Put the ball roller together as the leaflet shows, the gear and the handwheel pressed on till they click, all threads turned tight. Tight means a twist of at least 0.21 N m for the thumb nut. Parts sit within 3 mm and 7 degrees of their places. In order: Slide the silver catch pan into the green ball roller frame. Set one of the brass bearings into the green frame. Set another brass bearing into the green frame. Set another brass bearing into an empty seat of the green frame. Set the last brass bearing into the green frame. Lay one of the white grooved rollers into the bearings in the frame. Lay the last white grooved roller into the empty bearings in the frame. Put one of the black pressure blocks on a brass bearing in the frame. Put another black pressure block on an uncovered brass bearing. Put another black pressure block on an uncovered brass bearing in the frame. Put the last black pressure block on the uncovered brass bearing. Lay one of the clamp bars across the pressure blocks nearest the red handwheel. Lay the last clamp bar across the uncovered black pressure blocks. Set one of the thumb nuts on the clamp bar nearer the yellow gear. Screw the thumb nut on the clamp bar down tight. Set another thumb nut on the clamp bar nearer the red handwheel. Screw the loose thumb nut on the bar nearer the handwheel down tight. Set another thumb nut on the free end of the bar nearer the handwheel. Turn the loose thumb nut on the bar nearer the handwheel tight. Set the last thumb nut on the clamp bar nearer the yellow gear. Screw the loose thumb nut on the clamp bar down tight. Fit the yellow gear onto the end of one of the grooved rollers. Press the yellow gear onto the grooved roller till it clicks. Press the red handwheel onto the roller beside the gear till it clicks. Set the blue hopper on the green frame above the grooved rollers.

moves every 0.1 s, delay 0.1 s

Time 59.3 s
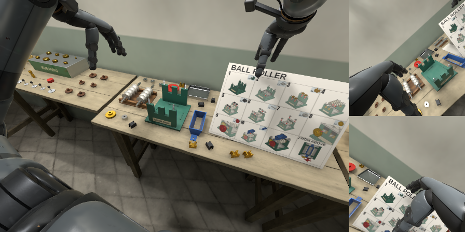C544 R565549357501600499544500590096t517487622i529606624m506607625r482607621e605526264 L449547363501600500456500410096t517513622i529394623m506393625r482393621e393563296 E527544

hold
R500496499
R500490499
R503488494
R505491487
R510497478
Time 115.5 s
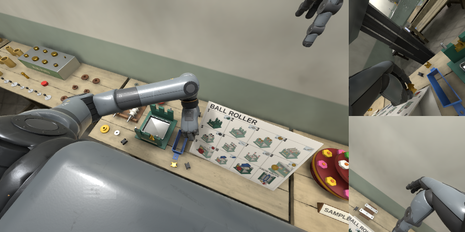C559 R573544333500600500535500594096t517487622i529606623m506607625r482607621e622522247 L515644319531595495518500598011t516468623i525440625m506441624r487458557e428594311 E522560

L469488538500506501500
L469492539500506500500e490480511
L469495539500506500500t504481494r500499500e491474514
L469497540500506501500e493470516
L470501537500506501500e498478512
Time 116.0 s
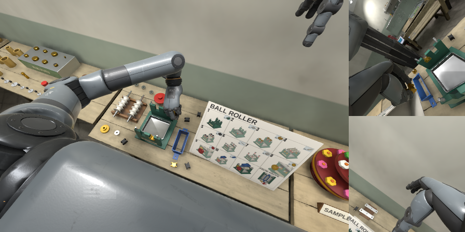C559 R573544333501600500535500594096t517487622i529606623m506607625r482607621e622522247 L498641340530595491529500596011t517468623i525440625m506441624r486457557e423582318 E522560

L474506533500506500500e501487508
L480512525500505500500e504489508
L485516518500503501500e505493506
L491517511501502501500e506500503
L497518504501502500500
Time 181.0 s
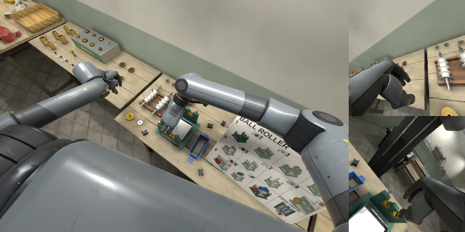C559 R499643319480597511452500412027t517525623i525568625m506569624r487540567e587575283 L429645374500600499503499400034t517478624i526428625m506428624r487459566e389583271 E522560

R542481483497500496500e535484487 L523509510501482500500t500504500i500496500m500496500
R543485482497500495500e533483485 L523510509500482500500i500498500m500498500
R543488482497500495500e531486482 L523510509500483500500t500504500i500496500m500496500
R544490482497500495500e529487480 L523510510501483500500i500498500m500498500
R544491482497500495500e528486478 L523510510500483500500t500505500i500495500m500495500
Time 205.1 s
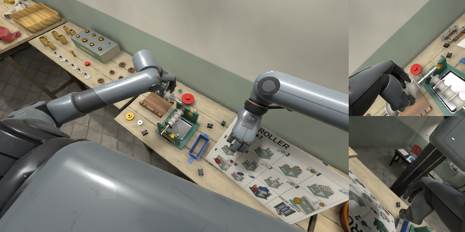C559 R558626296500600500452500412027t517525623i525568625m506569624r487540567e622556255 L493636359491599490429486431030t516480623i525433625m506437624r486457556e405589298 E522560

L509498484499518502500
L509500484499518501500
L509501484499518501500
L509502485499518502500
L509504485499518502500
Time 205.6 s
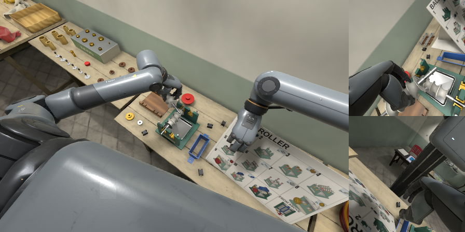C559 R558626296500600500452500412027t517525623i525568625m506569624r487540567e622556255 L498636350485599493410483459030t515480623i525433625m506437624r486457556e406586301 E522560

L509505485499518502500
L508506485499518502500
L508506486500518501500t506467490
L508508486500518501500
L508508486500518502500
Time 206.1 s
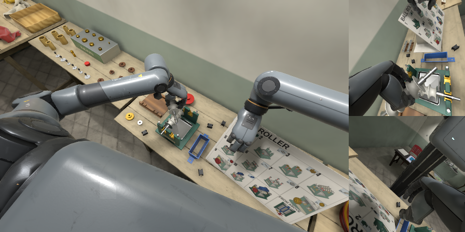C559 R558626296500600500452500412027t517525623i525568625m506569624r487540567e622556255 L503640342480598499402480496030t516480623i525433625m506437624r486457556e409586304 E522560

L507509486500518502500
L507509487500518501500
L507509487500518501500
L508508487500518502500
L508509486500518502500
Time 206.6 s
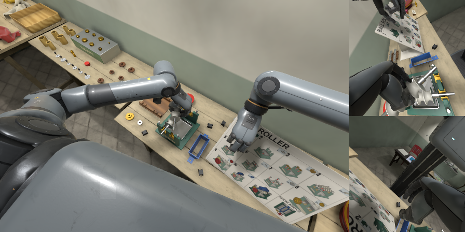C559 R558626296500600500452500412027t517525623i525568625m506569624r487540567e622556255 L507645336478597506406477526030t516480623i525432625m506437624r486457556e414587308 E522560

L507509487501518502500
L506509488501518501500
L505510489500516501500
L504512492500511501500
L502512496501506500500
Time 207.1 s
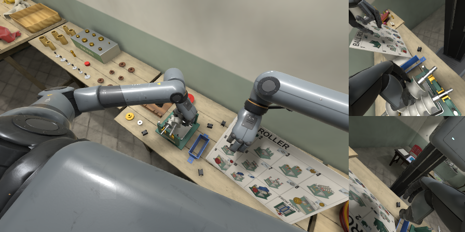C559 R558626296500600500452500412027t517525623i525568625m506569624r487540567e622556255 L510651329479597514420475554030t516480623i525432625m506437624r486457556e420589311 E522560

L501507499500503500500
L500502499
hold
hold
hold
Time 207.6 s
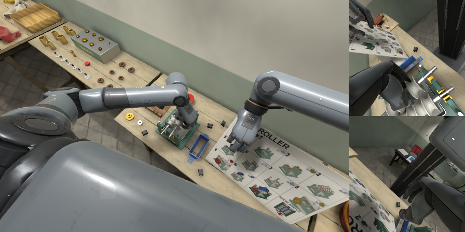C559 R558626296500600500452500412027t517525623i525568625m506569624r487540567e622556255 L511654329479597515422475557030t516480623i525432625m506437624r486457556e421590311 E522560

L500500499501500500500
L500503499501502500500
L501505498501503499500t506467490m500510496
L501504498501503499500
L500504498501503500500
L501504499501503500500
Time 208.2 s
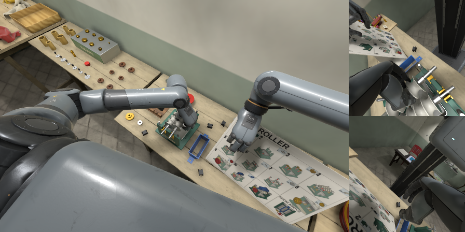C559 R558626296500600500452500412027t517525623i525568625m506569624r487540567e622556255 L511657328481597517425474561030t518480623i525432625m506437624r486457556e421591310 E522560

L501505499501503499500
L501505498501503499500
L501504498501502499500
L500503499
L500502499
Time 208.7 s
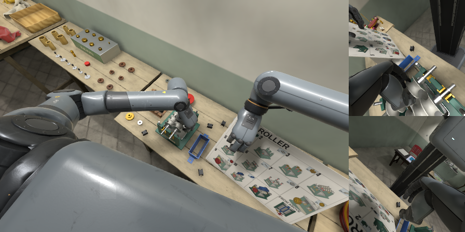C559 R558626296500600500452500412027t517525623i525568625m506569624r487540567e622556255 L512659328483597519427474563030t518480623i525432625m506437624r486457556e421591310 E522560

L500503499
L500504500
L500504500
L500504500
L500505499
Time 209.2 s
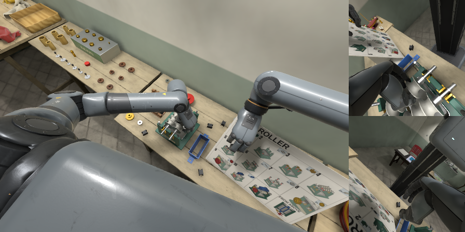C559 R558626296500600500452500412027t517525623i525568625m506569624r487540567e622556255 L511662328483597519427474563030t518480623i525432625m506437624r486457556e422592309 E522560

L500505499
L500504500
L501503500
L501502500
Lt504468490i498519493
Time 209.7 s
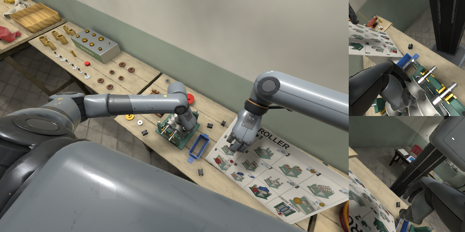C559 R558626296500600500452500412027t517525623i525568625m506569624r487540567e622556255 L512664328483597519427474563030t517480623i525432625m506437624r486457556e422593309 E522560

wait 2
L500501500t503480496i499512497m500506498
L500502500t500496500i500502500m500501500
Lt500501500i500499500m500499500
Lt500501500i500498500m500498500
Lt501501500i500498500m500497500
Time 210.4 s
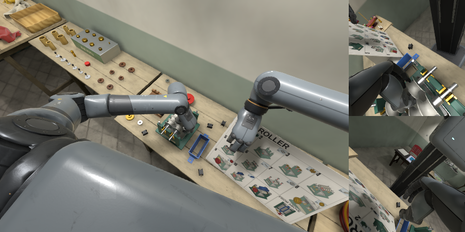C559 R558626296500600500452500412027t517525623i525568625m506569624r487540567e622556255 L512664328483597520427474563034t516483624i526431625m506436624r486457556e422593309 E522560

Lt501501500i500497500m500497500
Lt500504499i501493500m500489500r500501503
Lt500507499i501490500m500487500r500501505
R500497499 L500494499t500506500i501493500r500501505
R499492499 L499483500499501500500t500501500r500501506
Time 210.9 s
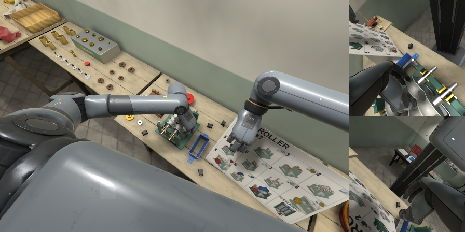C559 R558625295500600500452500412027t517525623i525568625m506569624r487540567e622555255 L512663328483597519427474563052t517490623i526421625m506421624r487459561e422593309 E522560

R497493498500501500500t500499500 L496473502498501499500t500497500r500501505
R494501496500505500500 L491468505497500498500t500496500r500501505
R490511493500509500500i500501500m500501500 L483469509496499497500
R487520491500513500500 L475473514496500496500
R485526490500516500500t500499500i500502500 L467479518495500496500
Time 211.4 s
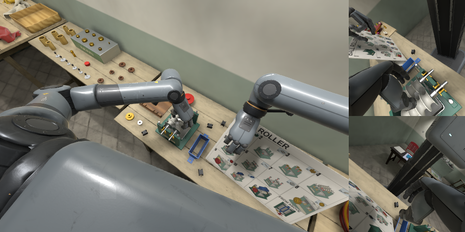C559 R554628293500600500442500419028t517524623i526569625m506569624r487540567e623557253 L504648332488598515426481565049t517486623i526421625m506421624r487460567e414585310 E522560

R485528489500517500500i500501500m500501500 L459486523494500496500
R485528489501517500500t500498500i500501500m500501500 L454493526494500496500
R485528490501517500500i500501500m500501500 L452498527494500496500
R485529489500517500500m500502500e502511489 L453501526494500496500
R486528489500517501500i500501500 L455502525495500496500
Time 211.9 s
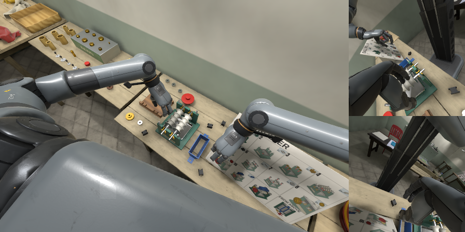C559 R546644287501600499419500442031t517523623i526571625m506571624r487540567e624565247 L480645345497600504425495566049t517486623i526421625m506421624r487460567e402575305 E522560

R486528489501517501500t500499500i500502500 L462503522496500497500
R485528489501518500500i500501500 L473502516497500498500
R485528489501518500500t500498500i500502500m500501500 L483501509
R486528489500517500500i500501500
R486528489500516500500i500501500m500502500 L499500500
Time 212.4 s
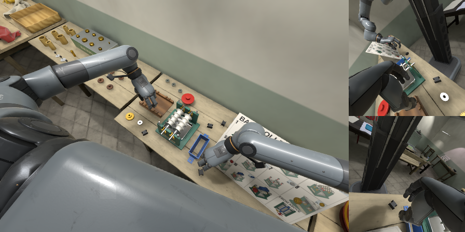C559 R538659281500600499404500472035t517521623i526573625m506573624r487540567e623574240 L467645352501600500425501566049t517486623i526421625m506421624r487460567e400573304 E522560

R487528489501516500500m500501500
R490526491501514500500
R494521495501509500500
R498514498
R500507500
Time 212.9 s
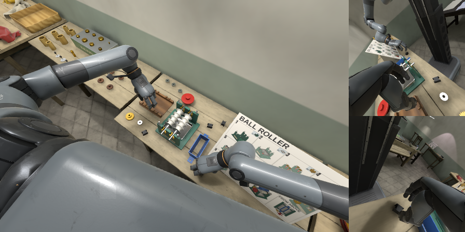C559 R533672277500600500400500492036t517521623i526573625m506574624r487540567e620582234 L467645352500600500425500566049t517486623i526421625m506421624r487460567e400573304 E522560

R500502501500500500500
R500500500
hold
hold
R498506500
R496512500500499500500i500499500
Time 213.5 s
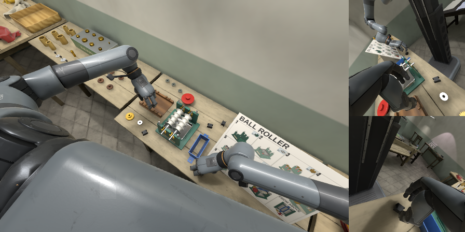C559 R532674277500600500400500492036t517521623i526573625m506574624r487540567e620583235 L467645352500600500425500566049t517486623i526421625m506421624r487460567e400573304 E522560

R497516500t500503500i500497500m500498500r500500499
R499518500t500501501r500500501
R499515500t500503500r500500499
R500510500t501510499i500495499m500495499r500500498
Rt500502500i500498500m500499500r500500499
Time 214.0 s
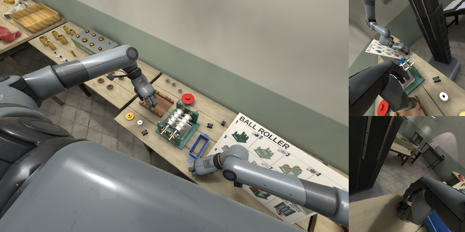C559 R532681277500600500400500491029t517525623i526570625m506571624r487540566e617588236 L467645352500600500425500566049t517486623i526421625m506421624r487460567e400573304 E522560

Rt500499500i500501500m500499500r500500501
Rt499499501i500499501m500499501
Rt500503500i500495500m500496500
Rt500504500m500495500 L500500500
Rt500505500i499493500m500495500
Rt500504500i499495500m500495500
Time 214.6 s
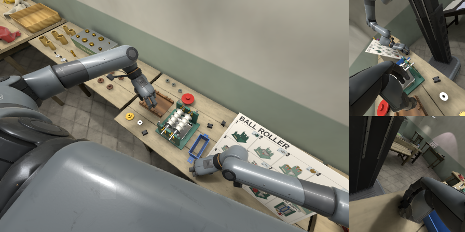C559 R532681277500600500400500491020t517528623i525564625m506566624r487540567e617588236 L467645352500600500425500566049t517486623i526421625m506421624r487460567e400573304 E522560

Rt500504500i499494500m500495500
Rt500499500i500500499m500495500
Rt501505499i500496499m500499499
Rt501514496i499493498m500496498r500500498
Rt502522493i499489497m500493496r500500497
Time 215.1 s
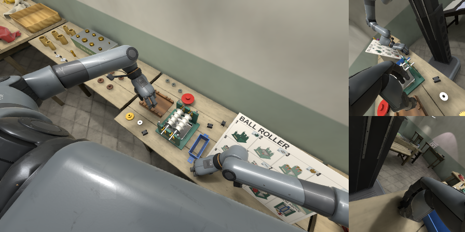C559 R532681277500600500400500491016t517529624i525561625m506562625r487540567e617588236 L467645352500600500425500566049t517486623i526421625m506421624r487460567e400573304 E522560

Rt502522493i499488496m500491496
Rm500490496r500500497
Ri499487496r500500497
Rt503521493
Rm500491496r500500497
